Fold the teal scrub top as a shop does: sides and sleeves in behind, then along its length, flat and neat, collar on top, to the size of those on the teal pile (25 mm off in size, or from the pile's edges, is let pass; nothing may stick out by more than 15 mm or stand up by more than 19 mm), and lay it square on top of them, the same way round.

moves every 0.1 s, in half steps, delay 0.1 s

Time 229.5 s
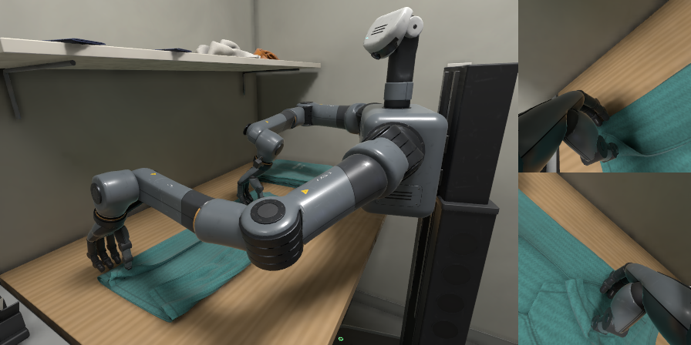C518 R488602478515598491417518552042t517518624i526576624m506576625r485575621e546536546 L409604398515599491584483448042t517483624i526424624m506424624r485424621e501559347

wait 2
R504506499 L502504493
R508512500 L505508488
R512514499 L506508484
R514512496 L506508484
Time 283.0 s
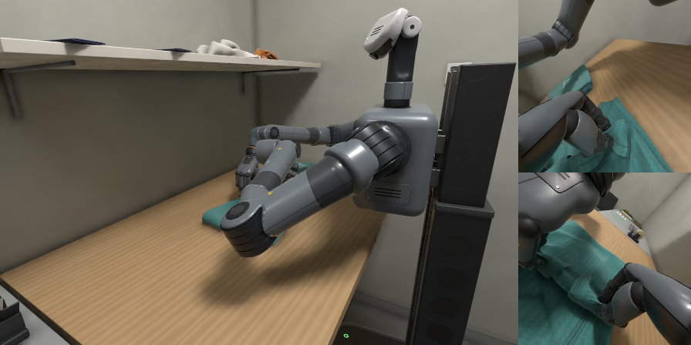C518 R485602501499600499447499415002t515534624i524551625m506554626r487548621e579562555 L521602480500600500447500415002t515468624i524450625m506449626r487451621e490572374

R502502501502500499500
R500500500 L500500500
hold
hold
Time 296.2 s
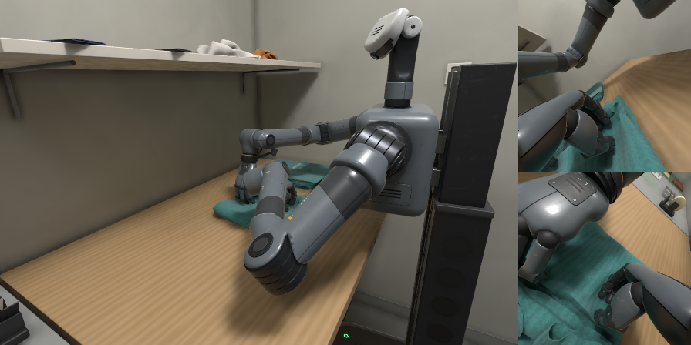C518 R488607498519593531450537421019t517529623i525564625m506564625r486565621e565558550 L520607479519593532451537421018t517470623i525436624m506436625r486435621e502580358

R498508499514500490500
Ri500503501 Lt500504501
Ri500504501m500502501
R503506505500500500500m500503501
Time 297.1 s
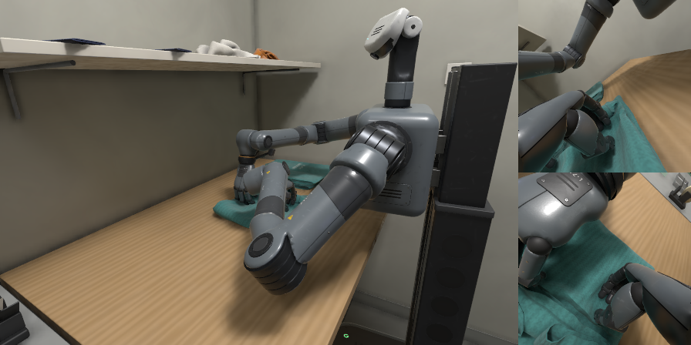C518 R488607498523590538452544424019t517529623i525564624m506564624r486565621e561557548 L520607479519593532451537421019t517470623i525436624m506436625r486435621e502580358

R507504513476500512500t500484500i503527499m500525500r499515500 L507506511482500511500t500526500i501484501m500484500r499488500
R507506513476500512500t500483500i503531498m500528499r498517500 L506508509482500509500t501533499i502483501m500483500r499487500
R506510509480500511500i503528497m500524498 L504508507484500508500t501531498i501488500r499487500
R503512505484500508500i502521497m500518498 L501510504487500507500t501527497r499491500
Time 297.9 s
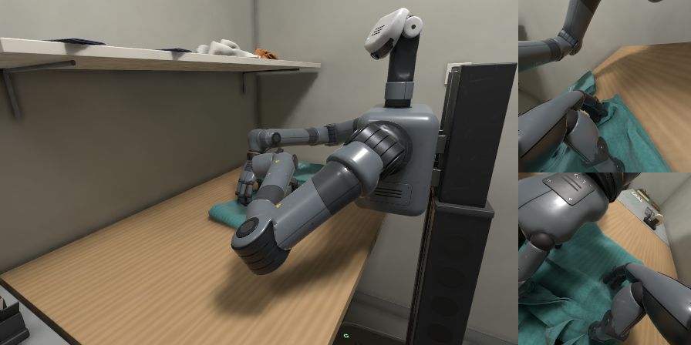C518 R490607501509598515448518417076t517507623i529600622m506599622r484587621e575561554 L522607482508599514447516416075t517505622i527414625m506414625r484414621e495578369

R504508509t501526497i498477502m500489502 L504508507498500501500t503455494i499519497m500511498r500503500
R505508511498500499500t503536492i498472500m500485501 L505508511498500501500t502472493i499513497m500511498r501507500
R505508511i498477498m500487500r500497500 L504504509498500501500t501491497i499509498m500512499r501512500
R507508511500502500500t501514496i499485497m500488499r501491500 L504502507t499505502i500504500m500509501r501515500
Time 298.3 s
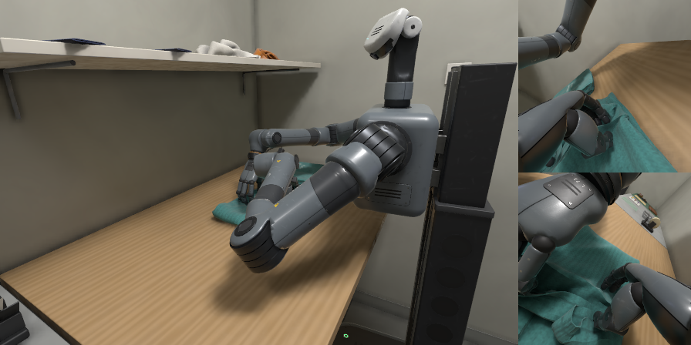C518 R490607501507599512448514416038t518531621i527580625m506589624r484586621e578561555 L522608483507599511448513416012t519460619i525435622m506428622r485421621e495578371

R507506511500502500500t499499502i500493499m500491500r501487500 L504500507498500501500t499509503i500501501r501513500
R506504509498500501500t498492504i500499500r501489500 L504500507t499509503r501509499
R504504507t498491504i500501501r501492500 Li500499501m500502501r501506499
R501504504t499492503r500495500 Lt499505502i500499501
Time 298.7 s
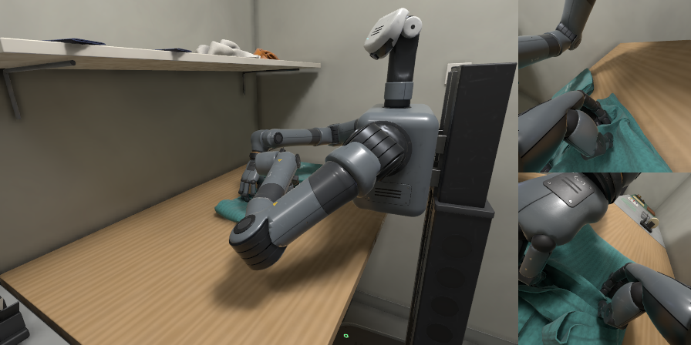C518 R491607503506599511447513416015t518541619i525566623m506578624r485575621e580562556 L523608485506599510447512416012t518466621i525438623m506437623r486437621e494578374

Rt499494502i500502501r500496500 Lt499504502r500503500
Rt500495502 Lr500503500
Lt500503501m500501501
Rt500497501r500499500 Lr500502500
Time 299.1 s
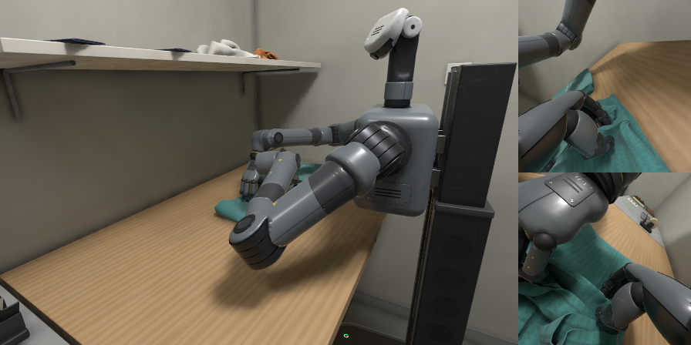C518 R492607504506599511447512416023t517533622i525568624m506577624r485569621e580562556 L523608485506599510447512416016t517470623i525437624m506438624r486441621e494578374

Ri500502500 Lm500501500r500502500
Li500500501m500501500
Rt500499500 L500502500498500501500
Rt500499500
Li500501500m500501500r500502500
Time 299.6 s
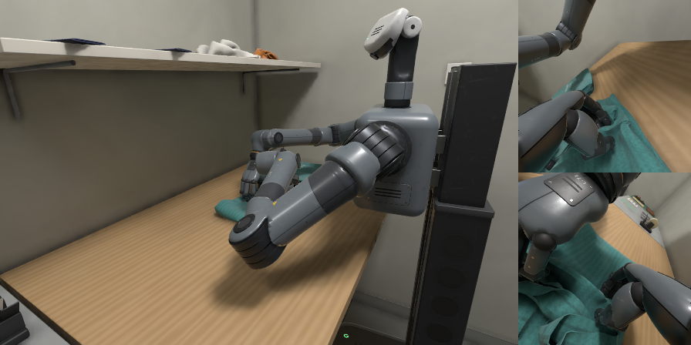C518 R492607504506599511447512416026t517530623i526569624m506577624r486568621e580562556 L524607485506599510447511416016t517470623i525437625m506440625r487443621e494578374

Rt500499500 Lt500501501
R500502500
R498498501 L498500501m500501500
R499494502 L498494501t500501500i500501500r500501500
R499490502 L496490501t499500500m500502500r500502500
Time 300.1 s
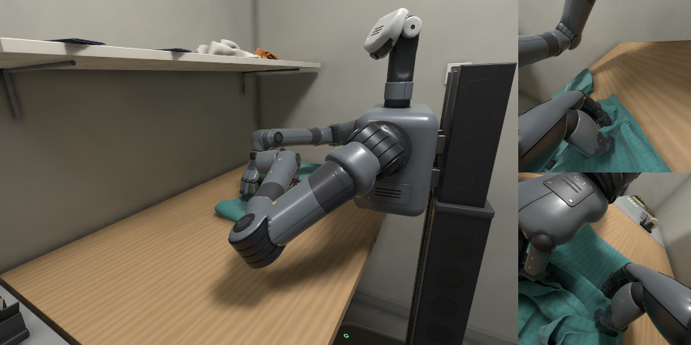C518 R491607504507599511447512416027t517529623i526569624m506577624r486568621e580561556 L523607485506599509447511416015t517470624i525438625m506440625r487444621e494578374

R499488502 L496488501
R496482501 L496482501i500501500
R497476503e495484503 L497476503
R495468503e493480504 L495468503i500501500m500501500r500501500
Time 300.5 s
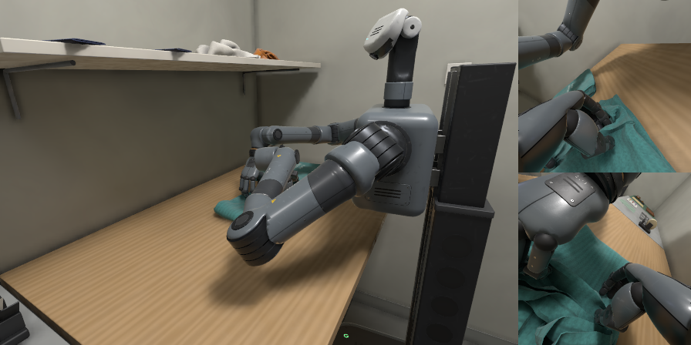C518 R491604504507599511447513416028t517529623i526570624m506576624r486568621e580560556 L523604485506599509447511416013t517470623i525439625m506442625r487446621e493577375

R493460504t500490501i500505501m500498501r499507500 L495458505t500499500
R491452504t500484501i501510501m500504501r499512500 L493452506t500501500i500495500m500493500r499492499
R491446506t500480500i501515500m500510500r499516500 L491448506t500507500i501490500m500487500r499485500
R491454506t500485500i501512500m500511500r499513500 L491454504t500513500i501485500m500485500r498482500
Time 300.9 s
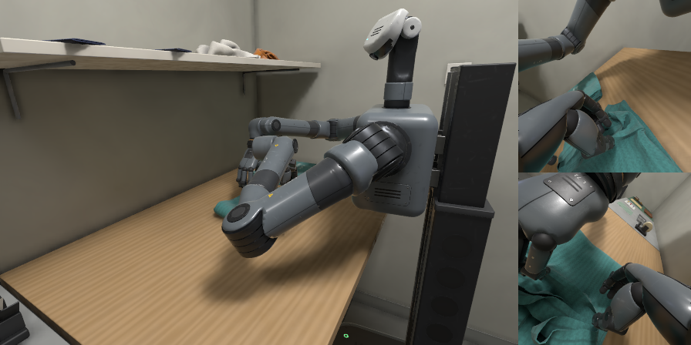C518 R489595505507599511447512416042t517518624i526577625m506577625r485577621e578556557 L521595486506599509447511416016t517470623i525437625m506439625r487443621e491574377

R493462506 L493462504t500517500i502483500m500484500r498482501
R496478501 L497478503t500517500i502483500m500482500r498481500
L498492501t500512500
Lr499491500
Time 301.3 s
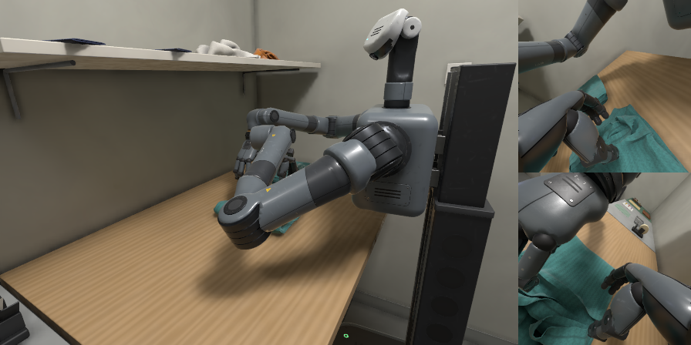C518 R488588506507599511447512416064t517507624i527586625m506587625r484587621e576553557 L520588487506599509447511416055t516489624i527417625m506418625r484419621e488571379

hold
Lr500498500
R501500502 L501500502
R499500504 B499500502
R498500507 L499500504500502500500 B498500504
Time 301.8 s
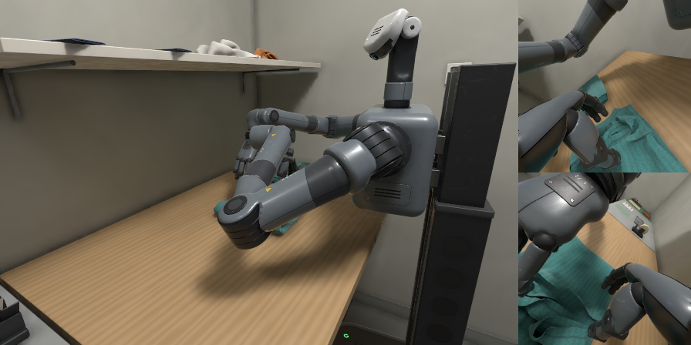C518 R488588506507599511447512416064t517506624i527586625m506587625r484587621e576553557 L520588487506599509447511416063t516493624i527414625m506414625r484413621e488570380

R498500507500502500500 L495500505 B497500507
R496500507 L494500508 B495500509
R495500512500502500500 L494500510502502499500 B494500511
R496500516500502500500 L495500514 B493500512
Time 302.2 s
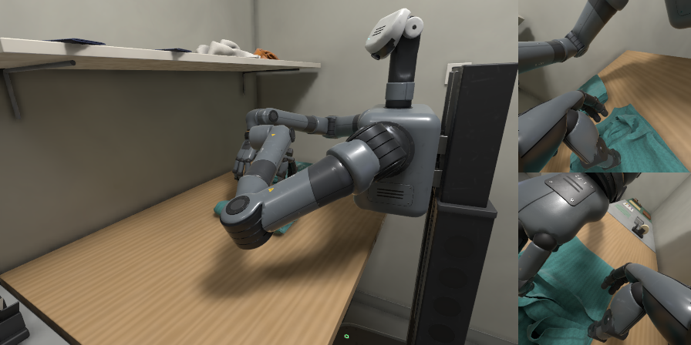C518 R487588505507599511448512416064t517506624i527586625m506587625r484587621e575553556 L519588487506599509448511415063t516493624i527414625m506413625r484413621e490570379

R497500521500504500500 L494500516500504500500 B493500514
R498500525500506500500 L493500520500506500500 B492500516
R497500530500506500500 L493500522500506500500 B491500517
R496500532500506500500 L494500524500506500500 B489500519
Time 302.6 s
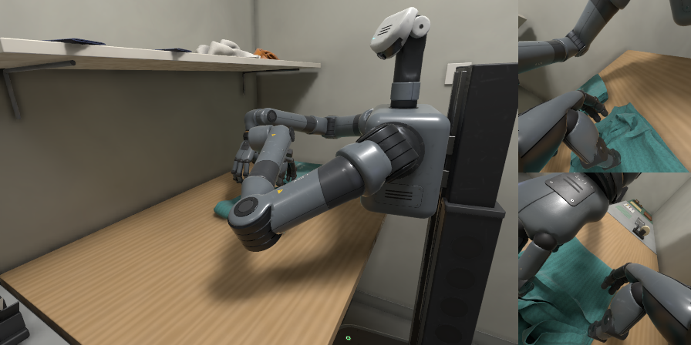C518 R486588504506599510449512415064t517506624i527586625m506587625r484587621e574553554 L518588486506599510449512415063t516493624i527414625m506413625r484413621e494570377

R496498534500506500500 L494500526501506502500 B489500520
R499498535502506499500 L493498529501506502500 B489500521
R498500540502508499500 L492500531500508500500 B488500522
R497502542500508500500 L492500533500508500500 B487500523
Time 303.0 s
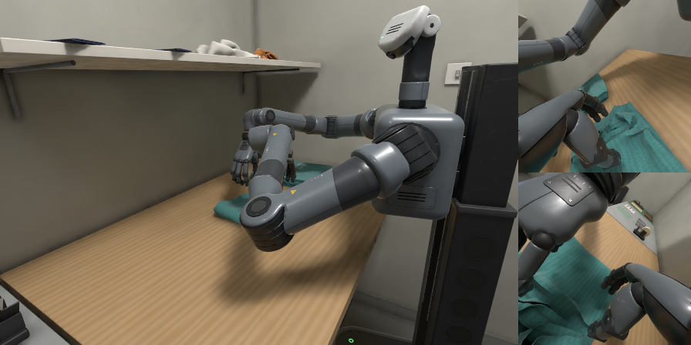C518 R486588502507599511450513414064t517506624i527586625m506587625r484587621e573552552 L518588485505599510450511414063t516493624i527414625m506413625r484413621e501569375

R499500544500508500500 L495500534500508500500 B487500524
R499500546500510500500 L495498534502508499500 B487500524
R499500546500510500500 L493500535502508499500 B487500524
R500500548500510500500e517488510 L493500537501510502500 B487500524
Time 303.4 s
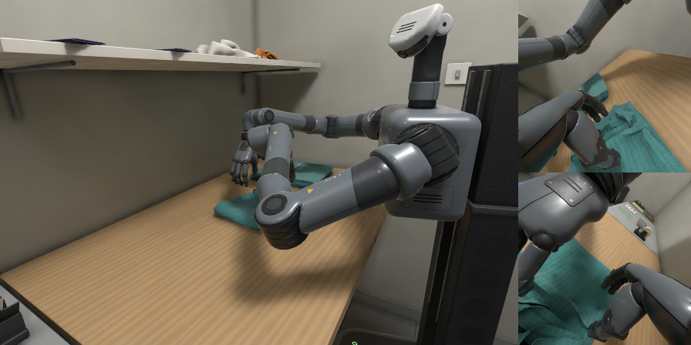C518 R485588501507599511450513414064t517506624i527586625m506587625r484587621e573551549 L518588484506599510450511414063t516493624i527414625m506413625r484413621e508568375

R500500548500510500500 L496500538500510500500 B487500524
R500500549501510502500 L495500536500510500500 B487500524
R502500547500508500500 L495500536500508500500 B487500524
R500500548500508500500 L495498536500508500500 B487500524
